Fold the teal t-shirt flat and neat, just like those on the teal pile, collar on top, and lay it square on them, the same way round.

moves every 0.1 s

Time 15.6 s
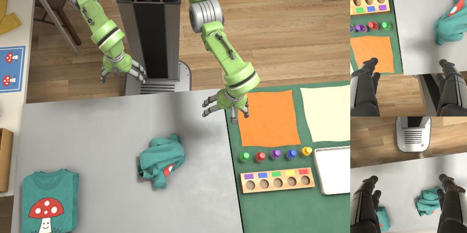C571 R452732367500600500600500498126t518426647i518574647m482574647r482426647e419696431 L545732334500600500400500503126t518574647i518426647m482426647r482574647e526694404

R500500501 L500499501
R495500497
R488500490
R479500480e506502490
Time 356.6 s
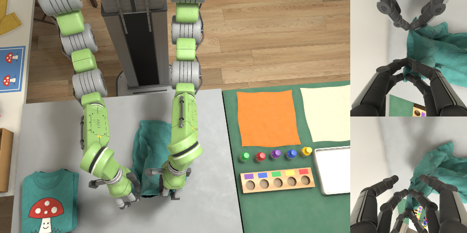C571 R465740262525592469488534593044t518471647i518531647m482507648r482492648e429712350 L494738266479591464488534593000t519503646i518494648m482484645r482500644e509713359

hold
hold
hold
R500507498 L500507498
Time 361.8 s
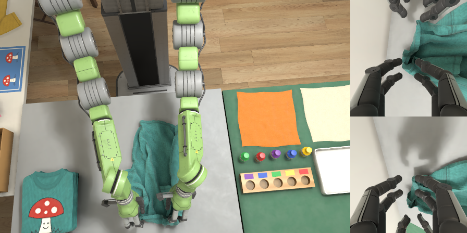C571 R465772243517588456500544590026t518479647i518521647m482522647r482479647e431719345 L500772247478585453478543588026t519521646i518479647m482478647r482521647e512721355

R486472506506511497500 L507474507507488502500
R485474509507512497500 L506476510508487503500
R485475511507512498500 L506477512508488502500
R483477514507512498500 L506478515507488502500
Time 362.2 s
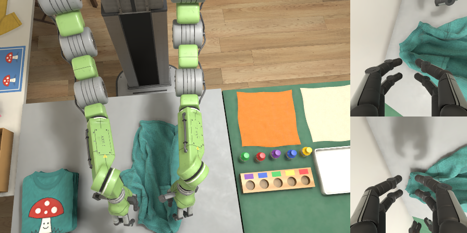C571 R458761246514591462518535592026t518479647i518521647m482522647r482479647e430716344 L503762251483589459461532586026t519521646i518479647m482478647r482521647e512717354

R481479517507512498500 L505479517507488502500
R479481520507512497500 L504481520508487503500
R479485522507512497500 L502482522508488503500e499496502
R482490520506509498500 L501487519506490502500
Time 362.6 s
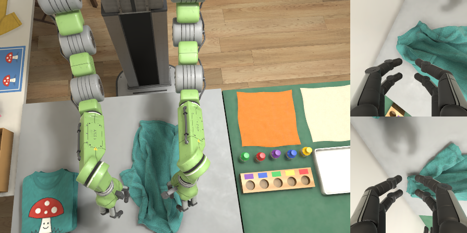C571 R451755254512594468533527590026t518479647i518521647m482522647r482479647e426716347 L504755259486592464446523581026t519521646i518479647m482478647r482521647e512715357

R486494515504507499500 L501492515505493501500
R492497508 L500496508
R497499503 L500498503501499500500
hold
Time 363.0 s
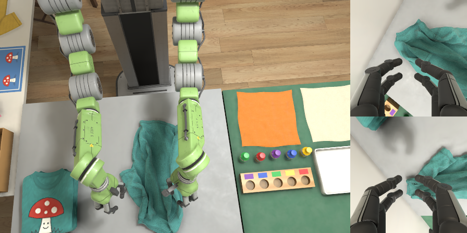C571 R447753258511595470539524589026t518479647i518521647m482522647r482479647e425717349 L505753262487594467441519578026t519521646i518479647m482478647r482521647e511715358

hold
hold
R500499502
hold
hold
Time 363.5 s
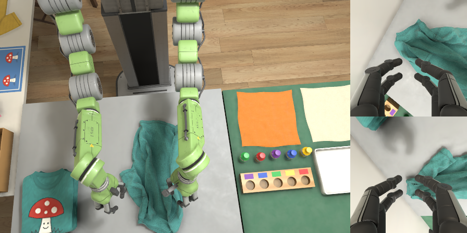C571 R447753258511595470539523589026t518479647i518521647m482522647r482479647e425717349 L505753262487594468441519578026t519521646i518479647m482478647r482521647e511715358

R498499504501502500500 L498500502500497501500t500499500i500502500m500502500r500498500
R496500508501505499500 L497500502501494502500t500495499i500508498m500508498r500492498
R494500512500508498500 L495501503501491503500t500499500i500502500m500502500r500498500
R492502515500509498500 L493501504501488504500t500494498i500509497m500510497r500490497
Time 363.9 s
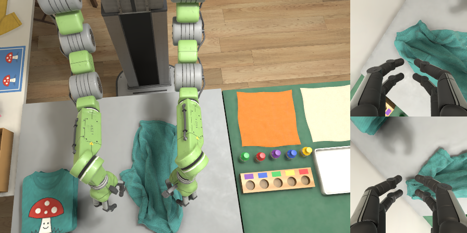C571 R446754260510595470545522587026t518479647i518521647m482522647r482479647e424719351 L504754263487594468434516574019t519518646i518483646m482483646r482517646e511715358

R492503516500510498500 L492502504501486504500t500501501i500498501m500498501r500502501
R493503515501510498500 L492503504501486504500i500497501r500503501
R495505515501510498500 L493505504501486504500
R496506514501511498500 L492506504501486504500
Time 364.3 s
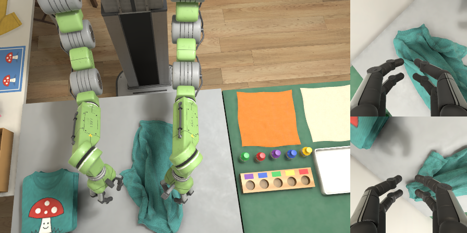C571 R443755266509595469558520579026t518479647i518521647m482522647r482479647e423723357 L500755264488594467420511559021t519519647i518482646m482482647r482518647e509716360

R497507514501511498500 L492506504501486504500
R498506514500510498500 L492506504501487504500
R499507514500511498500 L491508504501487504500
R500508514500511497500 L491508504501486503500
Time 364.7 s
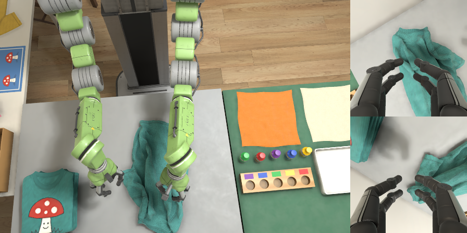C571 R442759272507595468571518569026t518479647i518521647m482522647r482479647e422728362 L497759265490594466409505541022t519519647i518481646m482481647r482519647e507717362

R501510514501512497500 L490510504501486503500
R501513514501513497500 L490512504501486504500
R502515513500513497500 L490515505501487504500
R503517512500513497500 L490516505500486504500
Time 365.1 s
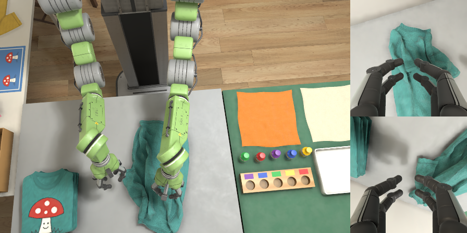C571 R442763277506595468581514556026t518479647i518521647m482522647r482479647e422732368 L493763266491594466403500524022t519519647i518481646m482481647r482519647e505719364

R503518512500512497500 L490518505500486504500
R504518512500512497500 L490519505501487504500
R504516510500510497500 L491516504501489503500
R503511507500507498500 L493511503500492502500
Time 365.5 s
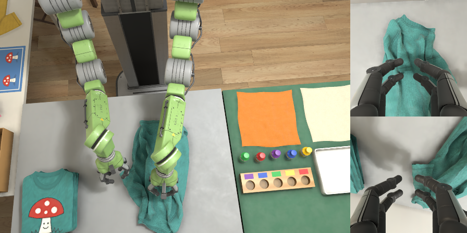C571 R444771281504594467591510539026t518479647i518521647m482522647r482479647e422737373 L489772268493594466400494503022t519519647i518481646m482481647r482519647e503722366

R501507505500504499500 L497505502
hold
hold
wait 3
R501499500
